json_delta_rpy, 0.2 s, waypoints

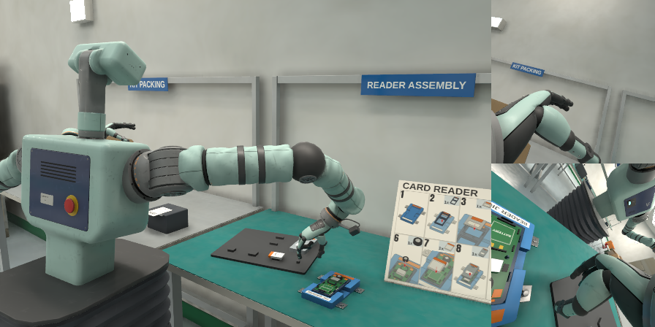R 445 -415 61, 18 16 -97, -63 78 1, 29, tips 13 10 105, 13 67 106, 5 36 62. L 442 310 375, 62 -76 -23, -76 -49 -44, 81, tips 13 10 103, 18 -89 104, 3 -89 105. Base. Camera -609 -870 566, 83 53 -20, 54 -84 -1

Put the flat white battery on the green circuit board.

{"right": {"position": {"x": 10.1, "y": 44.1, "z": -0.2}, "rotation": {"roll": 3.7, "pitch": -4.3, "yaw": 21.3}, "grip": 0.40, "thumb": {"thumb_x": 0.1, "thumb_y": -1.2, "thumb_z": 0.0}, "index": {"index_x": -0.1, "index_y": 2.6, "index_z": -0.1}, "middle": {"middle_x": 0.0, "middle_y": 0.1, "middle_z": 1.1}}, "left": {"position": {"x": 0.1, "y": -0.1, "z": 0.0}}, "base": {"forward": 0.0, "left": 0.1, "turn_left": 0.0}}
